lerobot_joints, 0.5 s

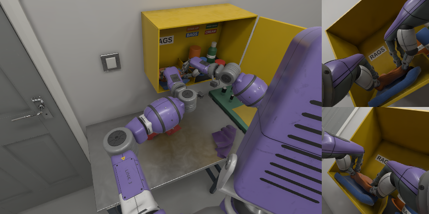R joints 92 49 -46 94 64 -38 14, 677 -173 353, 55 34 -76, 69 32 65, 2, tips 17 34 124, 21 50 126, 8 51 125, -12 47 122. L joints 109 8 -81 88 -5 -79 82, 677 -83 353, 79 0 -61, -61 0 -79, 0, tips 15 -36 124, 22 -49 125, 7 -52 127, -13 -47 122. Torso joints 427. Base. Camera 62 214 824, 65 -28 -70, -38 -92 2
{"right_j1.pos": 91.8, "right_j2.pos": 49.5, "right_j3.pos": -46.2, "right_j4.pos": 94.5, "right_j5.pos": 63.5, "right_j6.pos": -38.3, "right_j7.pos": 13.8, "right_grip.pos": 2, "right_thumb_x.pos": 17.1, "right_thumb_y.pos": 33.8, "right_thumb_z.pos": 124.4, "right_index_x.pos": 21.3, "right_index_y.pos": 50.0, "right_index_z.pos": 125.6, "right_middle_x.pos": 8.5, "right_middle_y.pos": 50.6, "right_middle_z.pos": 125.4, "right_ring_x.pos": -12.4, "right_ring_y.pos": 47.0, "right_ring_z.pos": 121.7, "left_j1.pos": 109.2, "left_j2.pos": 8.0, "left_j3.pos": -81.1, "left_j4.pos": 88.1, "left_j5.pos": -5.2, "left_j6.pos": -79.2, "left_j7.pos": 82.3, "left_grip.pos": 0, "left_thumb_x.pos": 14.7, "left_thumb_y.pos": -35.9, "left_thumb_z.pos": 124.1, "left_index_x.pos": 21.6, "left_index_y.pos": -49.2, "left_index_z.pos": 125.3, "left_middle_x.pos": 7.0, "left_middle_y.pos": -51.9, "left_middle_z.pos": 126.7, "left_ring_x.pos": -12.6, "left_ring_y.pos": -47.2, "left_ring_z.pos": 121.9, "t1.pos": 427.0, "forward.pos": 0.0, "left.pos": 0.0, "turn_left.pos": 0.0}

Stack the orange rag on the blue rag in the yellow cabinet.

{"right_j1.pos": 91.9, "right_j2.pos": 49.5, "right_j3.pos": -46.2, "right_j4.pos": 94.5, "right_j5.pos": 63.7, "right_j6.pos": -38.3, "right_j7.pos": 13.7, "right_grip.pos": 25, "right_thumb_x.pos": 14.3, "right_thumb_y.pos": 26.7, "right_thumb_z.pos": 124.3, "right_index_x.pos": 21.2, "right_index_y.pos": 67.9, "right_index_z.pos": 125.4, "right_middle_x.pos": 3.8, "right_middle_y.pos": 67.6, "right_middle_z.pos": 125.3, "right_ring_x.pos": -12.4, "right_ring_y.pos": 63.6, "right_ring_z.pos": 121.6, "left_j1.pos": 109.2, "left_j2.pos": 8.0, "left_j3.pos": -81.1, "left_j4.pos": 88.0, "left_j5.pos": -5.2, "left_j6.pos": -79.2, "left_j7.pos": 82.3, "left_grip.pos": 24, "left_thumb_x.pos": 15.3, "left_thumb_y.pos": -26.7, "left_thumb_z.pos": 124.3, "left_index_x.pos": 21.4, "left_index_y.pos": -67.0, "left_index_z.pos": 124.9, "left_middle_x.pos": 3.7, "left_middle_y.pos": -67.4, "left_middle_z.pos": 124.8, "left_ring_x.pos": -12.7, "left_ring_y.pos": -63.9, "left_ring_z.pos": 121.8, "t1.pos": 427.0, "forward.pos": 0.0, "left.pos": 0.0, "turn_left.pos": 0.0}
